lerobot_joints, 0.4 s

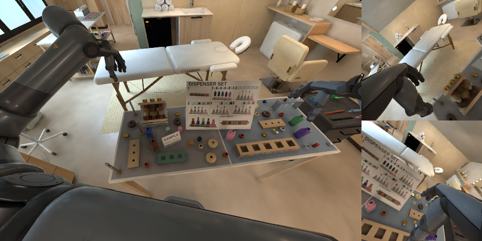R joints 8 61 14 124 61 -89 21, 520 -385 1193, 0 0 -100, 100 9 0, 96, tips 17 -13 122, 29 106 123, 6 107 125, -18 107 121. L joints 22 74 -2 118 63 -85 38, 561 370 1224, -1 0 -100, -100 -8 1, 57, tips 17 -9 124, 27 -82 125, 6 -84 125, -16 -83 121. Torso joints 776. Base. Camera 124 13 1523, 60 10 -79, 17 -99 0
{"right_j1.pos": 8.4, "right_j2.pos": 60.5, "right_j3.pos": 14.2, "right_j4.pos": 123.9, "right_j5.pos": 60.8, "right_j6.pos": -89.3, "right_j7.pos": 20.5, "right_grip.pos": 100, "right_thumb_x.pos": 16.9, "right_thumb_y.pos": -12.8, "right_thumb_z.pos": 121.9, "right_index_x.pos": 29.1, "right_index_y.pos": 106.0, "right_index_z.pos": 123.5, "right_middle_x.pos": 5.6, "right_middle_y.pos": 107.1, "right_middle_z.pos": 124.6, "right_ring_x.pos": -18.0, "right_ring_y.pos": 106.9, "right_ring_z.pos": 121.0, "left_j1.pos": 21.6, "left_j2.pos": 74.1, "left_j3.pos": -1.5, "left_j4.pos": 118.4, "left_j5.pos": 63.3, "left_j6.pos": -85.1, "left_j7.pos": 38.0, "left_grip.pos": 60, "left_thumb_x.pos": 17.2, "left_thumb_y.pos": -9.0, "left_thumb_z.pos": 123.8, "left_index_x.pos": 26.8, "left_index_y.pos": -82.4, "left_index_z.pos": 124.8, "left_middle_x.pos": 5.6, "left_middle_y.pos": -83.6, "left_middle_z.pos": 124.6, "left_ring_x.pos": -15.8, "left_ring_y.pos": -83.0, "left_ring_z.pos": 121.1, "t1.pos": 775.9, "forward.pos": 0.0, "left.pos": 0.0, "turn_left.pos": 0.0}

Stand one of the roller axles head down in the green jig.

{"right_j1.pos": 8.4, "right_j2.pos": 60.5, "right_j3.pos": 14.2, "right_j4.pos": 123.9, "right_j5.pos": 60.8, "right_j6.pos": -89.3, "right_j7.pos": 20.5, "right_grip.pos": 100, "right_thumb_x.pos": 16.8, "right_thumb_y.pos": -12.7, "right_thumb_z.pos": 121.9, "right_index_x.pos": 29.1, "right_index_y.pos": 105.9, "right_index_z.pos": 123.5, "right_middle_x.pos": 5.6, "right_middle_y.pos": 107.0, "right_middle_z.pos": 124.6, "right_ring_x.pos": -18.0, "right_ring_y.pos": 106.8, "right_ring_z.pos": 121.1, "left_j1.pos": 19.5, "left_j2.pos": 69.7, "left_j3.pos": -9.1, "left_j4.pos": 109.1, "left_j5.pos": 54.0, "left_j6.pos": -75.7, "left_j7.pos": 36.2, "left_grip.pos": 38, "left_thumb_x.pos": 17.2, "left_thumb_y.pos": -18.3, "left_thumb_z.pos": 123.8, "left_index_x.pos": 26.1, "left_index_y.pos": -71.0, "left_index_z.pos": 124.8, "left_middle_x.pos": 5.6, "left_middle_y.pos": -71.1, "left_middle_z.pos": 124.7, "left_ring_x.pos": -15.1, "left_ring_y.pos": -71.5, "left_ring_z.pos": 121.1, "t1.pos": 775.9, "forward.pos": 0.0, "left.pos": 0.0, "turn_left.pos": 0.0}
